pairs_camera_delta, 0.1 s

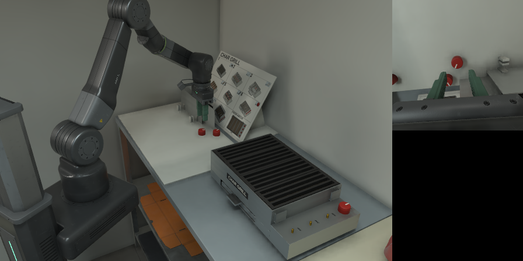R 26 -63 1450, 2 88 48, -41 -43 81, 42. Base. Camera 1603, -2 -87 -48

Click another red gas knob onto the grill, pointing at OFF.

position x=+0 y=+7 z=+4 rotation rx=+0.3 ry=+0.0 rz=+0.0 | base forward=+0 left=+0 turn_left=+0.0
